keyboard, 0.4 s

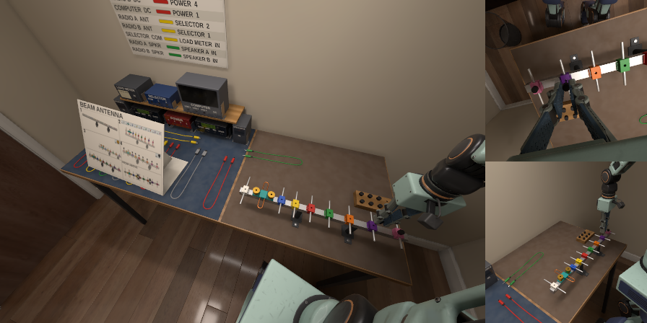R 415 518 196, 0 100 0, -95 0 31, 13. Head 33 52. Camera 675, 0 78 62, 100 0 0

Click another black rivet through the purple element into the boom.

> d1 f14 w1 x13
